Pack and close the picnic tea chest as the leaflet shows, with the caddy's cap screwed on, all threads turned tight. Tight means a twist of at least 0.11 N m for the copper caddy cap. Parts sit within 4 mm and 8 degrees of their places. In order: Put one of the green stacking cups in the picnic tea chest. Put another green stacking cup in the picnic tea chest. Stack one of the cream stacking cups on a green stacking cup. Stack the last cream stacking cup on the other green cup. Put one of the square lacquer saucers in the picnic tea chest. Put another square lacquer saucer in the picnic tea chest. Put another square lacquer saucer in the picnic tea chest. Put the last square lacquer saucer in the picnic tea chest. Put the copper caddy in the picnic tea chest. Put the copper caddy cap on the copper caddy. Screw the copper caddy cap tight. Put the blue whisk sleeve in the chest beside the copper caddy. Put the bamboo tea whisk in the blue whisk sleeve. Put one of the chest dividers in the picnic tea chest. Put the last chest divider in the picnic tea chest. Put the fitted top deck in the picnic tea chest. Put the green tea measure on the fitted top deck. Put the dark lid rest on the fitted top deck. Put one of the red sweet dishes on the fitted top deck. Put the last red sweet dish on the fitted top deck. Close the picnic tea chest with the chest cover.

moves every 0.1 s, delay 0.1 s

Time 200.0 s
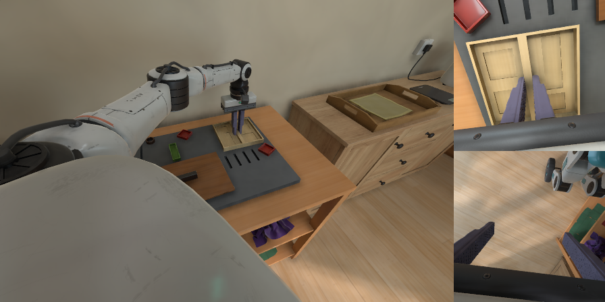C544 R589564191500600500435500576128e584526121 L509627406500600500405500468013e465549346 E549544

L494465500500506500500e488481502
L487473500500512500500
L480485501499517500500
L477493502499519500500
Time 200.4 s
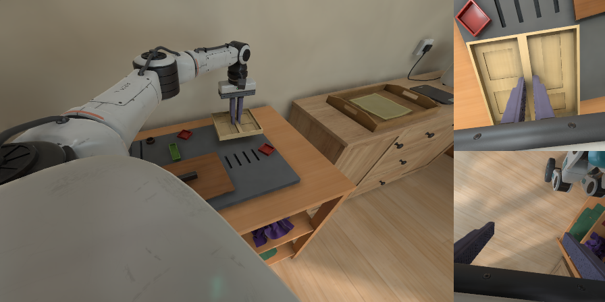C544 R589564191500600500435500576128e584526122 L506614406500600501403500478013e459543347 E549544

L477496502500519500500
L478496501500519500500
L478495502500519500500
L477490502500519501500
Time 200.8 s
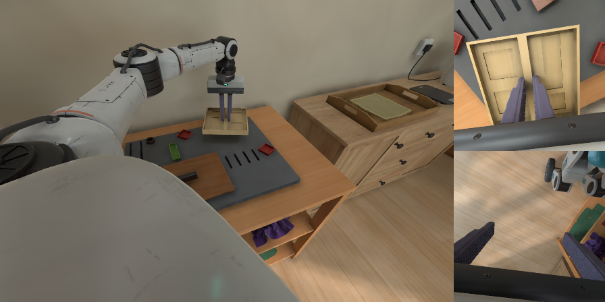C544 R589564191500600500435500576128e584526122 L496612407500600500400500507013e450542347 E549544

L477484502500518501500
L480479501500517500500
L484479501500514500500
L491487501499508500500
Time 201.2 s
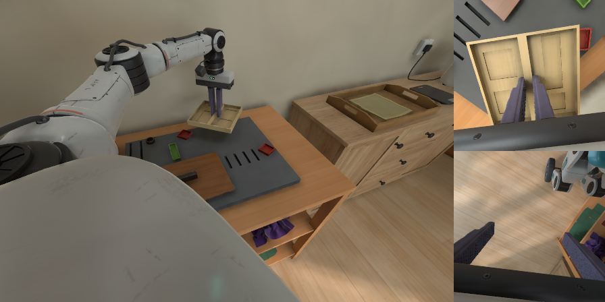C544 R589564191500600500435500576128e584526122 L486606408500600500406500534013e443540346 E549544

L497496500
hold
hold
L500499500501500500500 B500500501
